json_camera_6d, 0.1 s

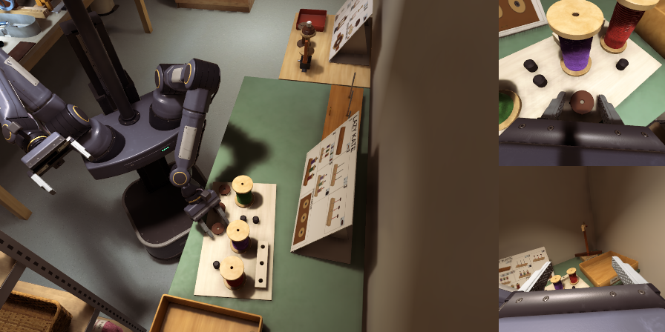R -458 17 877, 78 52 -35, -62 70 -35, 110. L -107 208 1170, 50 81 31, -72 59 -37, 60. Camera 1089, -6 -59 -81
{"right": {"position": [-0.458, 0.017, 0.877], "rotation": [-0.060, -0.493, -0.868, -0.621, 0.699, -0.355], "gripper": 0.110}, "left": {"position": [-0.107, 0.208, 1.170], "rotation": [0.482, 0.035, -0.876, -0.719, 0.586, -0.372], "gripper": 0.060}}

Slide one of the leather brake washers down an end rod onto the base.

{"right": {"position": [-0.457, 0.017, 0.877], "rotation": [-0.058, -0.494, -0.867, -0.621, 0.698, -0.356], "gripper": 0.110}, "left": {"position": [-0.107, 0.207, 1.170], "rotation": [0.482, 0.034, -0.876, -0.720, 0.586, -0.373], "gripper": 0.020}}
